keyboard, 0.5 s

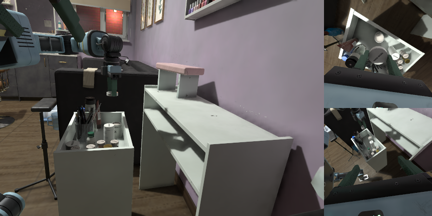R -198 -19 344, 14 66 74, 98 0 -19, 110. L -212 192 848, 1 100 0, 51 -1 -86, 50. Camera 1010, 2 28 96, 100 -8 0

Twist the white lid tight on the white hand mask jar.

L> d4 f17 w2 k2 l1 x10
